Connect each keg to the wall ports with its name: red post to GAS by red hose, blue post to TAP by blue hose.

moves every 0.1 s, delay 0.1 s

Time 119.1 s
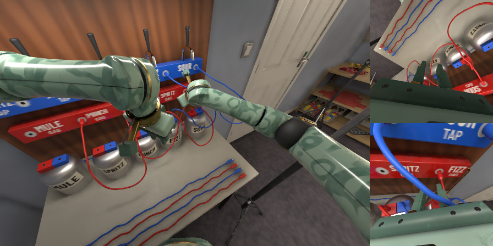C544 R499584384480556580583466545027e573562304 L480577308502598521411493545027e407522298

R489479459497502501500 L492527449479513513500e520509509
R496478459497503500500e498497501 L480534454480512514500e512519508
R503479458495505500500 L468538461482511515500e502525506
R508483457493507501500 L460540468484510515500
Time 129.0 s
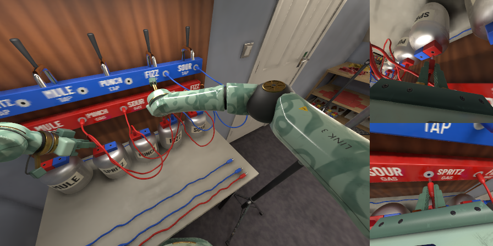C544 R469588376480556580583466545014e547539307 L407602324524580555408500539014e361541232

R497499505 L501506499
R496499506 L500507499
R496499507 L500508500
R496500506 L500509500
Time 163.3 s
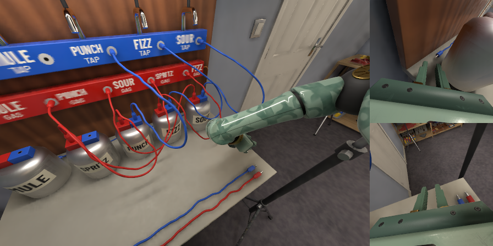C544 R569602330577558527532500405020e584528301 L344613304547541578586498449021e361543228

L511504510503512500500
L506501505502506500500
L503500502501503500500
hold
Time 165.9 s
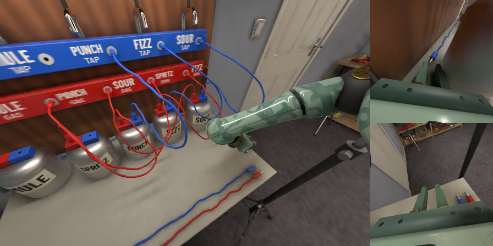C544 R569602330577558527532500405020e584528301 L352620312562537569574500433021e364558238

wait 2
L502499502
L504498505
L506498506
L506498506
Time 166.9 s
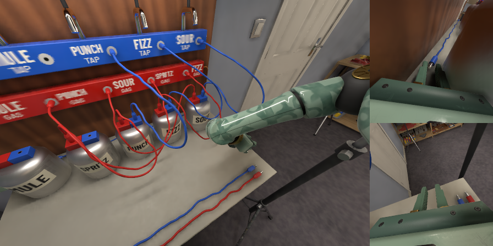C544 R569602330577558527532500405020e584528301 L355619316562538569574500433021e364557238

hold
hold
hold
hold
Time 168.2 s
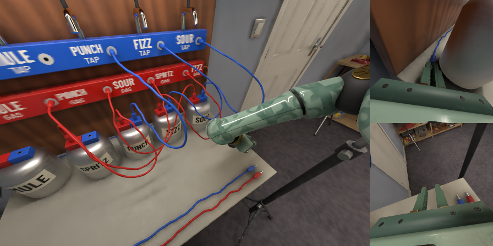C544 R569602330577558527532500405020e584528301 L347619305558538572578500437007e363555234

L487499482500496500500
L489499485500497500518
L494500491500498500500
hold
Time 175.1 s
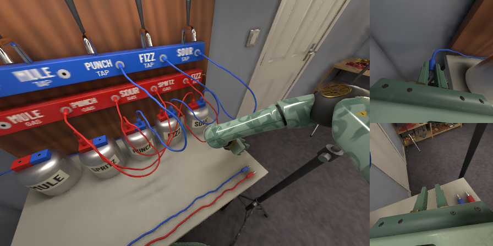C544 R569616336578557526532500405020e582540304 L321618286475557578595500531014e364531209

Re496497493 Le496493509
Re496496493 L500499500e497493510
R500499500e496496493 Le497493510
Re496496494 Le498494510
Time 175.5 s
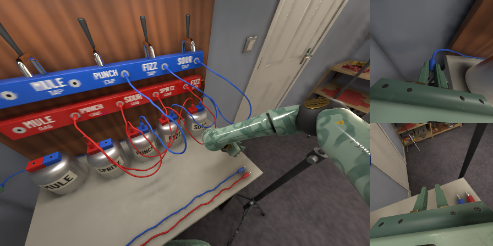C544 R569626340578557526532500405020e580548305 L320628290475557578595500531014e362537217

Re497497495 L501499500e499494509
Re498497496 Le499495507
R500499500e498497497 Le500496506
R500498500e500497497 L500498500
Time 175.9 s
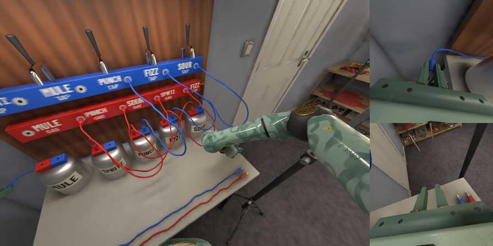C544 R568632342578557526532500405020e578553305 L321634292474557578595500531014e361541222

Re501498498
hold
hold
hold
hold
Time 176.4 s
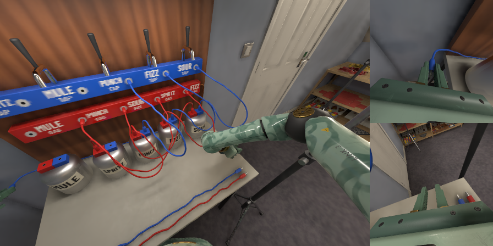C544 R568633342577558526532500405020e578554305 L321635292474557578595500531014e361542224

hold
hold
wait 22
L503496495500495500500
L506493490500489500500
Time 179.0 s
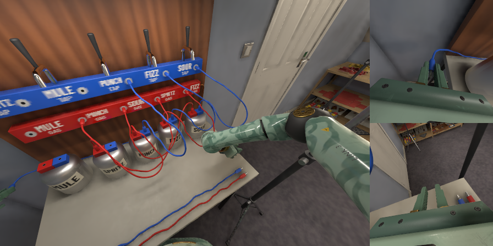C544 R568633342577558526532500405020e578554305 L321635292474557578595500532014e361542224

R501500499 L511488485500483500500
L514486482500480499500
L515486478500477499500
L515486477500476499500
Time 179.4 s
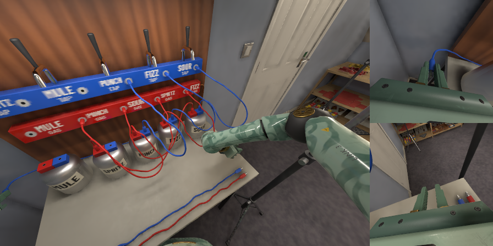C543 R569633342577558526532500405020e578554305 L325630286456557569584500554014e362536216

L515486476499476499500
L515486476499476499500
L515486477499476500500
L515487478499477500500e502501492
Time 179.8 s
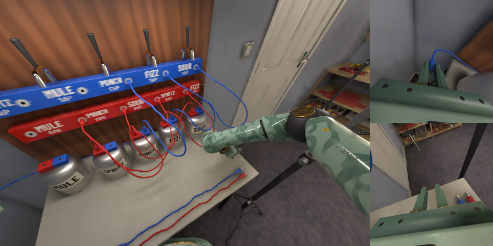C544 R569633342577558526532500405020e578554305 L332624276436559550561499580014e363531211

L512490482499482500500e501502495
L508493487500487500500e500501497
L503495493
L501498498500497500500
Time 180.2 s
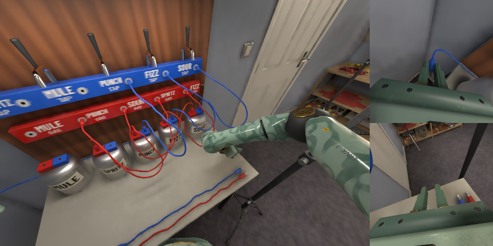C543 R569633342577558526532500405020e578554305 L337621269427559533541500591014e364531209

hold
hold
hold
hold
L500500500
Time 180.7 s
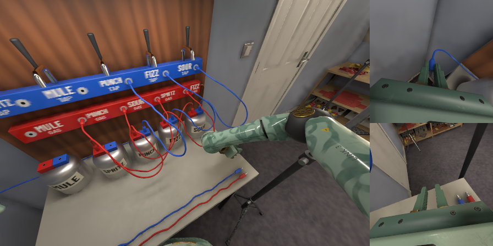C544 R569633342577558526532500405020e578554305 L337620269426559532540500592014e364531209

R501500499 L500500501 B500500501
R503500499 L501499503 B500500503
R504499498500501500500 L502499505500501501500 B500500504
R505499497 L503499507 B500500505
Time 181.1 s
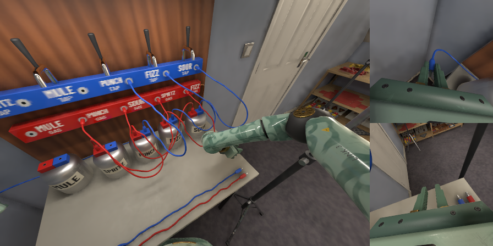C544 R569633342577558526532500405020e578554305 L337620270426559532540500592014e364532209

R507500496500502500500 L503500508501502500500 B499500507
R508500496500502500500 L504500510 B499500509
R509499495500502500500 L504499511500502500500 B499500510
R510499495500502500500 L505499513500502500500 B500500511
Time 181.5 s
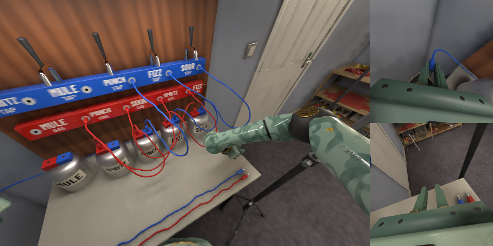C544 R572633341578558525530500405020e580554305 L338621273427559534542500591014e363533211

R511500494500503500500 L506499515500503500500 B500501513
R512500493500503500500 L507499517500503500500 B499501514
R513499492500503500500 L507500517500503500500 B499500515
R515499491500503500500 L508499518500503500500 B499500517
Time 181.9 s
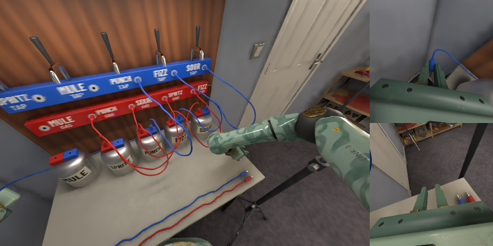C544 R576633338579558522527500404020e583553303 L341620279428559536545500589014e362535214

R516500491500504500500 L510499521500504500500 B499500518
R516500490500504500500 L510500522500504500500 B499500519
R516500489500504500500 L510499522501504500500 B499500520
R517500488500504500500 L511499523501504500500 B498501521
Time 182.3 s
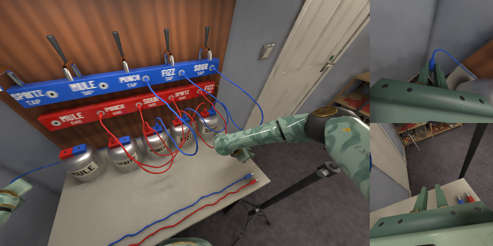C544 R582633335580558518522500402020e588552302 L344621288430559540550500587014e361537220

R518499488500505500500 L512499524500504500500 B498501522
R518499487500505500500 L513499525500505500500 B499500522
R519500487500505500500 L514499525500505500500 B499500523
R519501486500505500500 L516499526500505501500 B498500524
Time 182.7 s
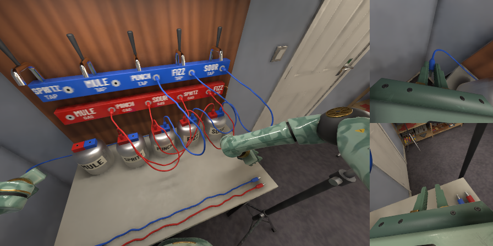C543 R590633330581558513516500401020e594551300 L349621298433559544555500583014e361540226

R519499484500505500500 L516499526500505501500 B498500524
R519499483500505500500 L516499525501505500500 B499501525
R520500484499505500500 L517499526501505500500 B499501525
R518500484499505500500 L517500527500505500500 B498500525
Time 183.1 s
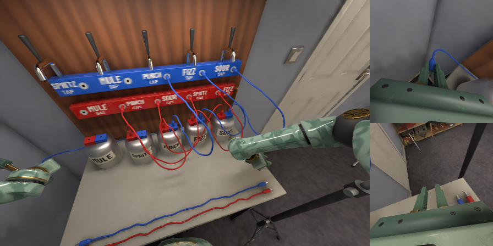C543 R598633324581558507509501400020e600549297 L355620309436559549561500579014e361544234

R519500483500506500500 L518499526500505500500 B498500526
R519500482500506500500 L520498525500505500500 B499500526
R518499482500505500500 L519499525500505500500 B499501526
R517499482500505500500 L520500526500505500500e505505522 B498501526
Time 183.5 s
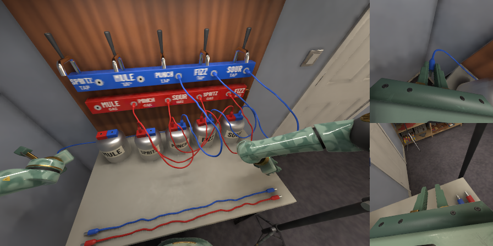C543 R606633317582558501501500400020e606548293 L363620320439559554566500575014e362548242

R517500481500505499500 L520499524501505500500 B498500525
R517500481500505499500 L520498523501505500500 B498500525
R516500482500505500500 L521499523500505500500 B499500525
R515500482500505500500 L520499523500505500500 B499500524
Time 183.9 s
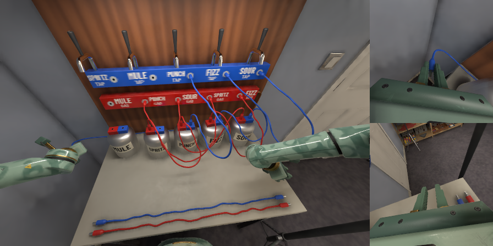C543 R613633309582557495494500400020e612548288 L371620331444558558572500570014e365550251

R514500482500505500500 L520500521500505500500 B499501524
R514500482500505500500 L520499520500505500500 B498501523
R513499482500505500500 L520499519500505500500 B498500523
R513499482500505500500 L520499518500505500500 B499500522
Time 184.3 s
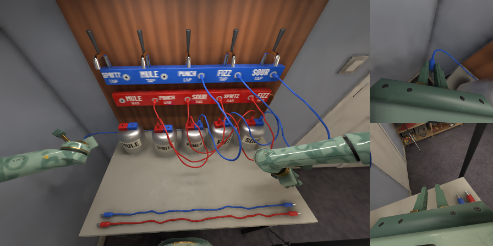C544 R619633302581558490487500401020e617547283 L380621340448559562576500564014e368553258

R513500483500504500500 L520499517500504500500 B499500521
R511500484499504500500 L518499517500504500500 B499500519
R510500485500504500500 L517499515500504500500 B499501518
R509500485500504500500 L517499513501504500500 B499501518
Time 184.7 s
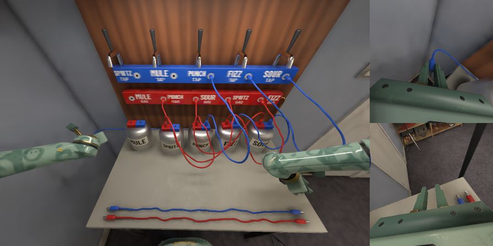C544 R625633295580558484481500402020e622546278 L387621348452559565580500560014e371555264

R508500486500503500500 L515500512501503500500 B499500517
R508499487500503500500 L515499511500503500500 B499500516
R508500488500503500500 L515499511500503500500e507499512 B499500514
R506500489500503500500 L512499510500502500500 B499500513
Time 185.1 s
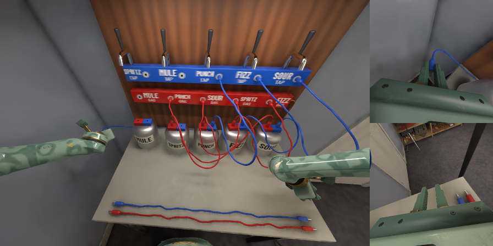C544 R628633289579558481476500403020e625546273 L394621353455559567583500555014e375556269

R505500490500502500500 L511499509500502500500 B499500511
R505499491500502500500 L510499507500502500500 B499500510
R504499492 L508499505 B500500509
R503500494500501500500 L507499504500501500500 B500500507
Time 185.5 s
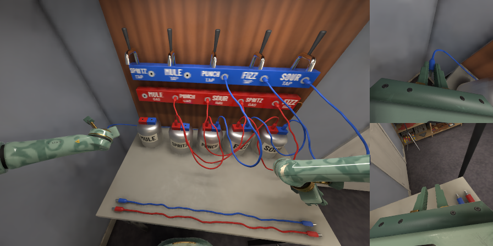C544 R631633285579558478473500404020e627546270 L399620357457559569585500553014e377556273

R502500496500501500500 L506500504500501500500 B500500505
R502500496 L504500503 B500500504
R501499497500501500500 L502499501500501500500
B500501501
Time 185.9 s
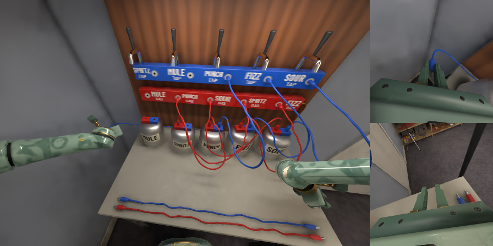C544 R632633283578558477471500404020e628545268 L401620359458559569586500552014e379557275

L500499500
R500500500
hold
hold
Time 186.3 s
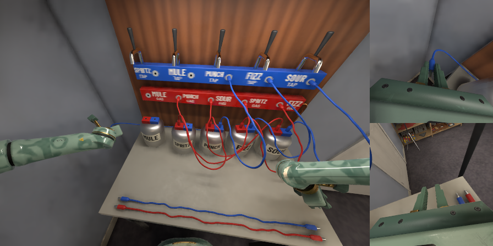C544 R632633283578558476471500404020e628545268 L402620359459559569586500551014e379557275

hold
hold
hold
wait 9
L500487502501498501500
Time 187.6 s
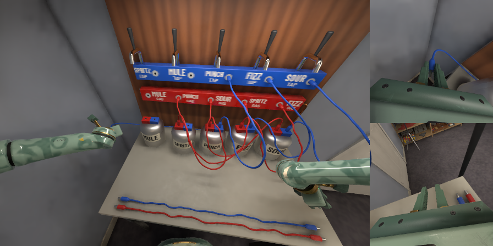C544 R632633283578558476471500404020e628545268 L402620359459559569586500551014e379557275

L499472504502496501500
L499456506503494502500
L498445507503493503500
L498437508504491503500
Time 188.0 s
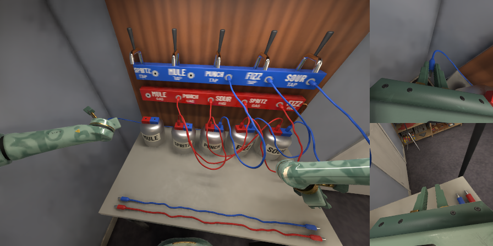C544 R632633283578558476471500404020e628545268 L401607361453556569583500556014e378554276

L498434509504491504500e506478512
L499433508504491504500
L499432507504491503500
L499433503503492503500
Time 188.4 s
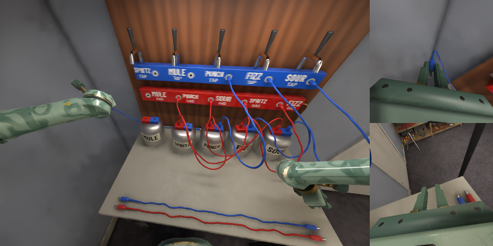C544 R632633283578558476471500404020e628545268 L401580364443550565575501566015e380545279

L498433500503493503500
L499433497503494502500
L499434493502495501500e506471504
L499434489501496501500
